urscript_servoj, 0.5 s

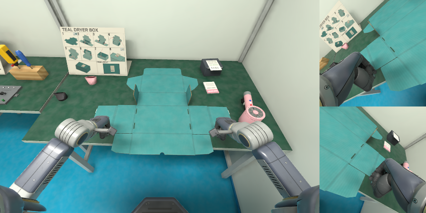R joints 93 42 -102 119 27 -70 28, 421 -259 59, 1 2 -100, 100 -1 1, 0, tips 21 44 80, 17 48 125, 6 43 74, -10 40 66, -22 38 60. L joints 87 42 -101 118 25 -70 31, 429 236 58, 0 -2 -100, -100 1 0, 0, tips 21 -44 80, 18 -47 124, 7 -43 74, -9 -40 67, -22 -38 60. Torso joints 540. Base. Head 0 50. Camera 108 0 636, 64 0 -77, 0 -100 0
servoj([1.6185, 0.7325, -1.7824, 2.0734, 0.4632, -1.2144, 0.4829]) # right
rq_move(255) # right
set_thumb([0.021, 0.044, 0.080]) # right
set_index([0.017, 0.048, 0.125]) # right
set_middle([0.006, 0.043, 0.074]) # right
set_ring([-0.010, 0.040, 0.066]) # right
set_little([-0.022, 0.038, 0.060]) # right
servoj([1.5148, 0.7302, -1.7656, 2.0597, 0.4357, -1.2304, 0.5362]) # left
rq_move(255) # left
set_thumb([0.021, -0.044, 0.080]) # left
set_index([0.018, -0.047, 0.124]) # left
set_middle([0.007, -0.043, 0.074]) # left
set_ring([-0.009, -0.040, 0.067]) # left
set_little([-0.022, -0.038, 0.060]) # left
set_torso([0.540])
set_base([0.000, 0.000, 0.0000])
set_head([-0.0004, 0.8787])

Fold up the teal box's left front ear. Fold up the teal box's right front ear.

servoj([1.7114, 0.8178, -2.0296, 2.0149, 0.3678, -1.0184, 0.6022]) # right
servoj([1.6647, 0.7377, -1.9994, 2.0039, 0.3347, -1.0638, 0.5588]) # left
set_thumb([0.021, -0.044, 0.081]) # left
set_index([0.017, -0.048, 0.124]) # left
set_middle([0.007, -0.043, 0.075]) # left
set_ring([-0.009, -0.040, 0.066]) # left
set_torso([0.539])
set_base([0.000, 0.000, -0.0001])
set_head([-0.0032, 0.8787])
